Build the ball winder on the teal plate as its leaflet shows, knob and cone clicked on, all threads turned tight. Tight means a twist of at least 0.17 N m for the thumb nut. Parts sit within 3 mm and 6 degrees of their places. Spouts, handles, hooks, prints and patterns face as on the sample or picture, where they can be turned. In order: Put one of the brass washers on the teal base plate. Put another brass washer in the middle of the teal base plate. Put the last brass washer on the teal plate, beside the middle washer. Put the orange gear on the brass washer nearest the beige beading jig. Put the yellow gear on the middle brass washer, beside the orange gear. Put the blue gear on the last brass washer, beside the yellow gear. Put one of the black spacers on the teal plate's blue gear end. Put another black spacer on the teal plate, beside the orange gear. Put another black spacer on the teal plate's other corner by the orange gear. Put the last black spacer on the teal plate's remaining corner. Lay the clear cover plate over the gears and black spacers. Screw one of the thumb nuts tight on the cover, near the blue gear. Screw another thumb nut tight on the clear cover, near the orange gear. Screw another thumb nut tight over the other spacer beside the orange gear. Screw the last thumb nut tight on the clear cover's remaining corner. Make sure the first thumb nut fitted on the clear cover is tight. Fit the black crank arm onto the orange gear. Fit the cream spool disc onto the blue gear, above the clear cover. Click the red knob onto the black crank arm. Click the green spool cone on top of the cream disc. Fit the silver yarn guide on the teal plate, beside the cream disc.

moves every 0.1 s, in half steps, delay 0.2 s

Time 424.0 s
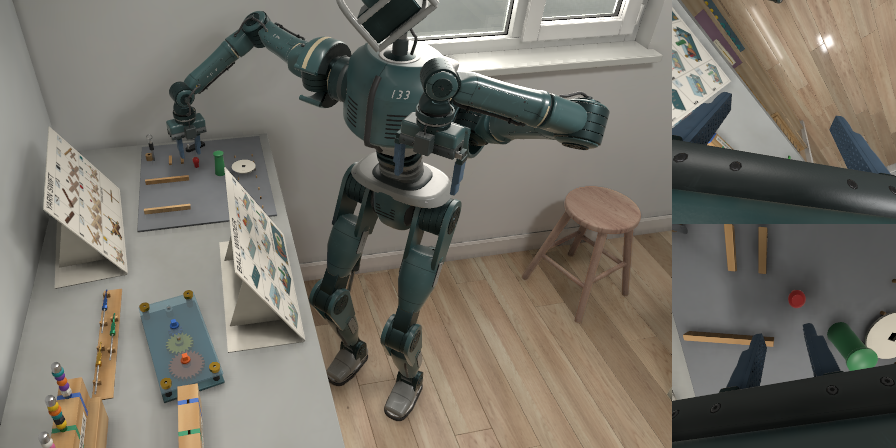C538 R386771679498600506589499545042e444676701 L546675505500600501585500447110e617644512

R496502543502538500500
R496502543502540500500
R496500543502540500500
R496500543502540500500e505504503
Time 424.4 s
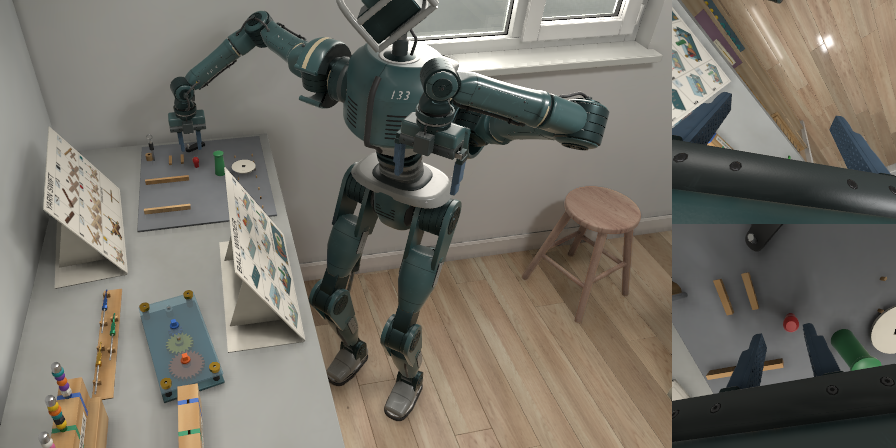C538 R385771688499600507598499518042e446676702 L546675505500600501585500447110e617645512

R496500543500540500500e505506503
R496502541500540500500e502506502
R496502541502540500500e500504500
R496502541502540500500
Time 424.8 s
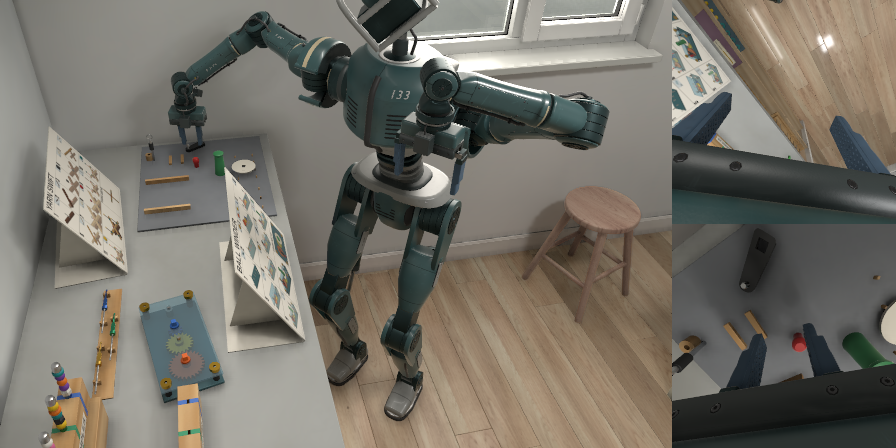C538 R385771697502600508599499489042e446677703 L546675505500600501585500447110e617644512

R496504543502538500500
R498504543502538500500
R496504541502540500500
R496506541502540500500
